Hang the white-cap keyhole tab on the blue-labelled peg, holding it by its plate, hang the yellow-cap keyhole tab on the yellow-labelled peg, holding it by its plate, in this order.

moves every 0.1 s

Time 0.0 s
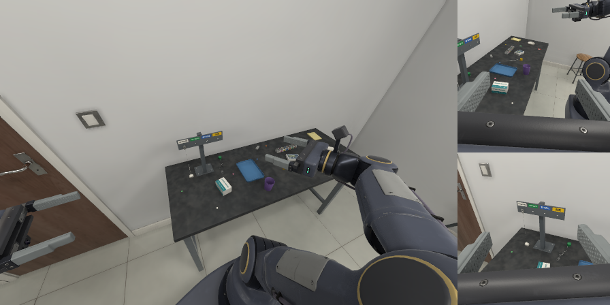C540 R537575345427518566567497575110e537539247 L413581294583515553555495416110e409540207

R500500500500500500496
R500507506497501498500
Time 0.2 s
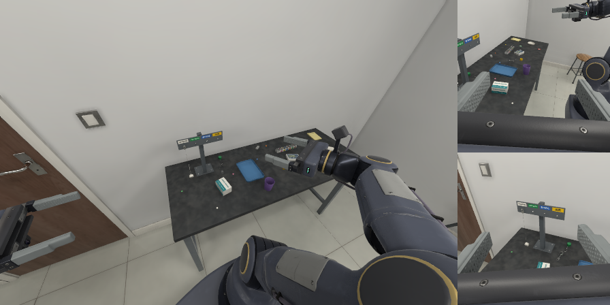C540 R537575346427519566567497575110e537539247 L413581294583515553555495416110e409540207

R499517516493502496489
R498528526489503493500 L501499499
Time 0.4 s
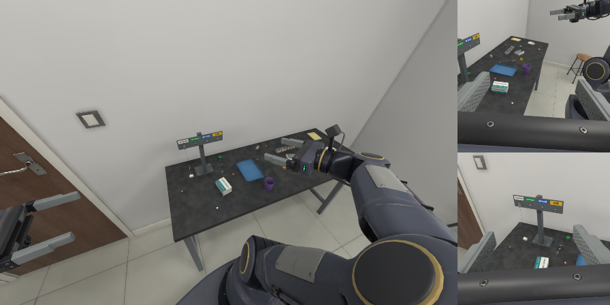C540 R537579350429525566568500574099e537538250 L413581294583515553555495416110e409540207

R497537532487504491493
R496543535486505489500
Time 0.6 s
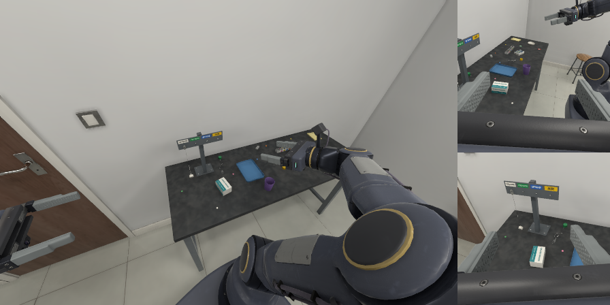C540 R536588357433537565570502572092e538536256 L413581294583515554555495416110e410540207

R495545535486505488492 L500500500
R495544534488505487500
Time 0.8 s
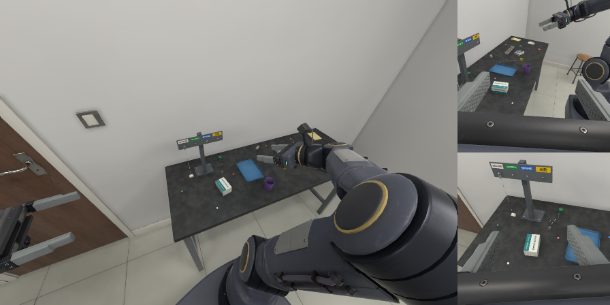C540 R535597364439548562572503569084e539535263 L413581294583515554555495416110e410540207

R495545534489505485492
R494544532491505485500
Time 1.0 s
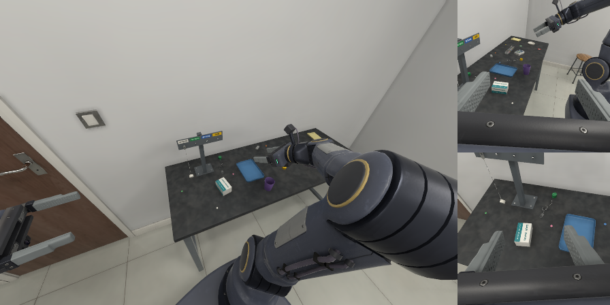C540 R533606371446559560575500567076e540534270 L413581294583515554555495416110e409540207

R491543532493504485491
R488543532495504485500
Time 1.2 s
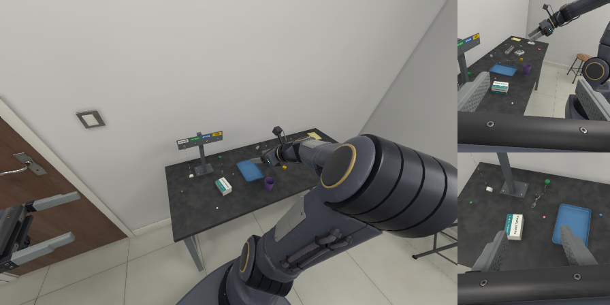C540 R531615378454567558576496565067e542534278 L413581294583515554555495416110e409540207

R486540532497503485491
R482538532500502486500
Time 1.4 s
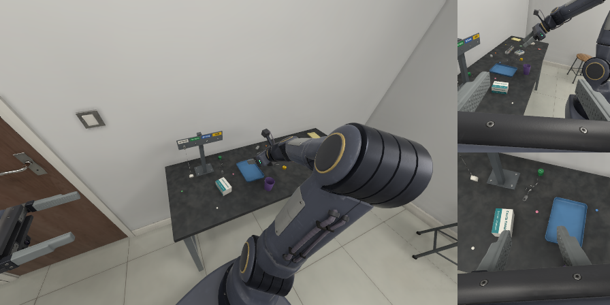C540 R528624385462573557576489564058e544535286 L413581294583515554555495416110e409540207

R477535532503501488491
R471532532505501489500
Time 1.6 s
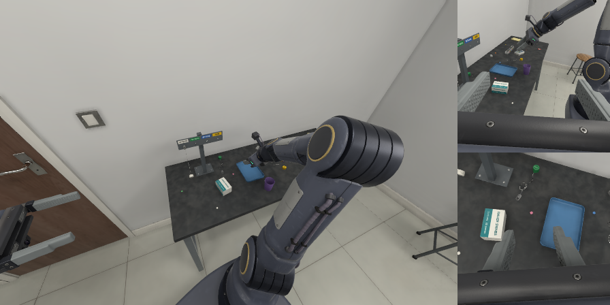C540 R523631391469574559576482563049e545537295 L413581294583515554555495416110e409540207

R466528531507501490491
R461523528509500493500
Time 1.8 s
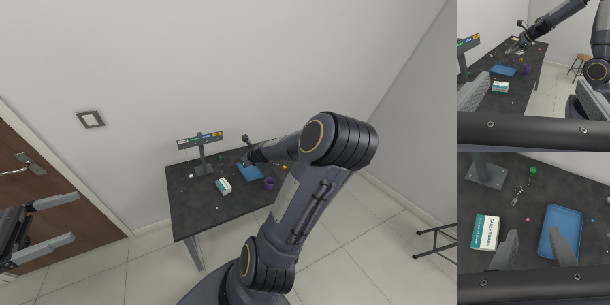C540 R516637398474573563574474562040e545539304 L413581294583515554555495416110e409540207

R456519526510499496491
R454515522511499498500
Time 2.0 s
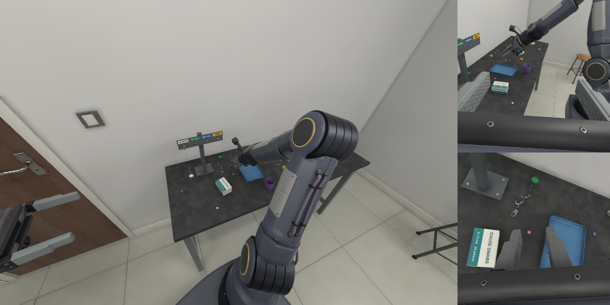C540 R507641403475569567573468560031e546543313 L413581294583515554555495416110e410540207

R451509519512499501494
R446505515514499504500e501527541
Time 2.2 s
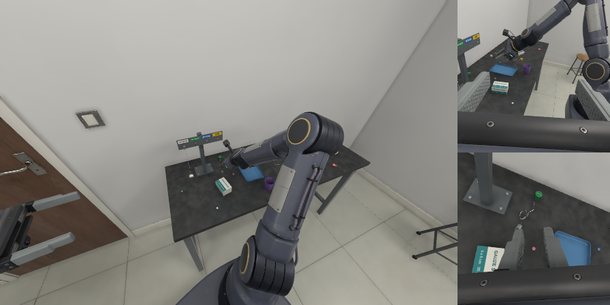C540 R497643407474563573573464558024e547548321 L413581294583515554555495416110e410540207

R445501512514499507500
R443497507514499509500
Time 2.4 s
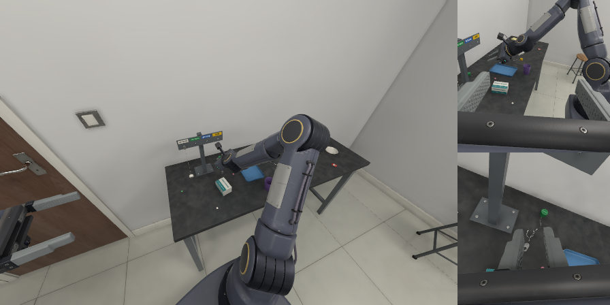C540 R485644410470555578574462555024e547553329 L413581294583515554555495416110e410540207

R443493503514499512500
R443488499514500515500
